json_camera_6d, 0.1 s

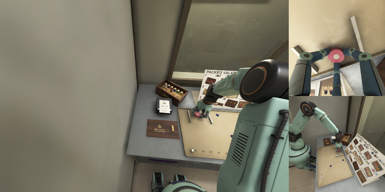R 408 136 737, -1 66 75, -50 -65 57, 40, tips 0 -29 147, 23 13 147, -24 14 147. Base. Camera 665, 0 -66 -75
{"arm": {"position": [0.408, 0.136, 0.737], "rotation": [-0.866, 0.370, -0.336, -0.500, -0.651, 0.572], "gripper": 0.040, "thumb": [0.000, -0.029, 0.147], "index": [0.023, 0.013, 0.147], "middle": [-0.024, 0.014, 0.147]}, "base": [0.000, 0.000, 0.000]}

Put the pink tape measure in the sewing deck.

{"arm": {"position": [0.408, 0.131, 0.732], "rotation": [-0.866, 0.370, -0.336, -0.500, -0.651, 0.572], "gripper": 0.024, "thumb": [0.000, -0.020, 0.143], "index": [0.012, 0.007, 0.141], "middle": [-0.013, 0.007, 0.142]}, "base": [0.000, 0.000, 0.000]}
